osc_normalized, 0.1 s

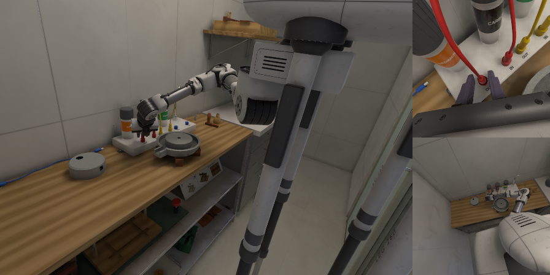R 759 -11 879, 55 -34 -76, -52 -85 0, 28. Base. Camera 29 607 1325, 47 -77 -43, -82 -56 10

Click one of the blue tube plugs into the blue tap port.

[-0.008, 0.006, 0.029, 0.000, 0.000, 0.000, 0.49, 0.000, 0.000, 0.000]
